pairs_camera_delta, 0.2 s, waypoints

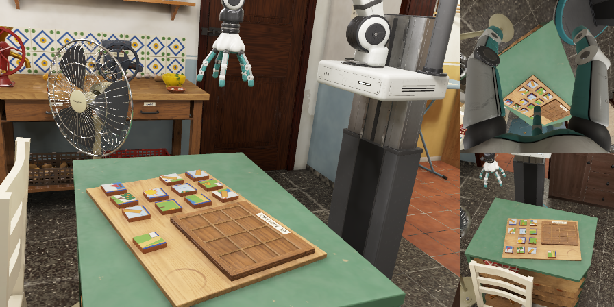R -12 -251 1413, -8 94 32, 45 32 -84, 158, tips 0 -90 147, 85 -28 147, 53 73 147, -53 73 147, -85 -28 147. Base. Camera 500, 8 -94 -32

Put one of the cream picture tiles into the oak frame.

noop
